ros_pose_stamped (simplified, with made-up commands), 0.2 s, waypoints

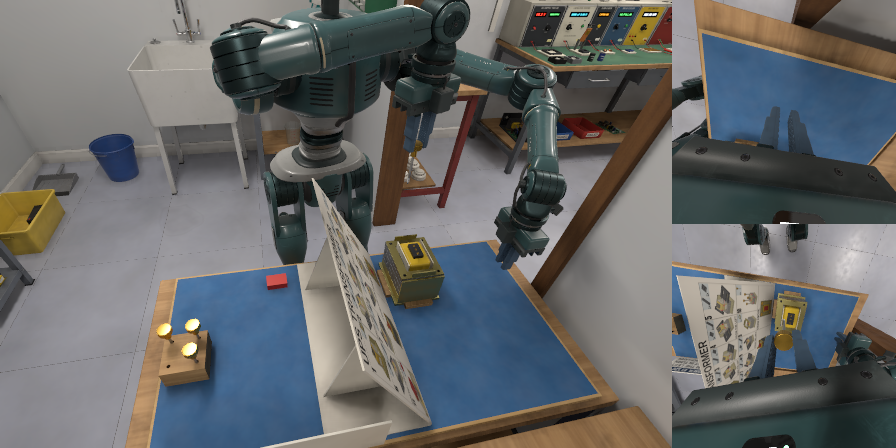R 391 21 372, -1 0 -100, -15 99 0, 24. L 541 226 104, 0 0 -100, 97 -23 0, 13. Base. Camera 869 -382 693, -67 34 -66, 42 91 4
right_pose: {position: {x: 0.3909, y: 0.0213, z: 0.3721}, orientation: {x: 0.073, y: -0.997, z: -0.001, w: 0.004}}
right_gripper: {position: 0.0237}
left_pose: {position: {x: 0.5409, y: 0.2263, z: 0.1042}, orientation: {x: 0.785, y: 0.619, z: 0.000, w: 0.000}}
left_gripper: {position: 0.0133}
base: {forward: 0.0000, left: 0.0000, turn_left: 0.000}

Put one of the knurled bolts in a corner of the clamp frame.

right_pose: {position: {x: 0.4002, y: 0.0475, z: 0.3201}, orientation: {x: 0.274, y: -0.962, z: -0.002, w: 0.000}}
right_gripper: {position: 0.0116}
left_pose: {position: {x: 0.5409, y: 0.2260, z: 0.1044}, orientation: {x: 0.785, y: 0.619, z: 0.000, w: 0.000}}
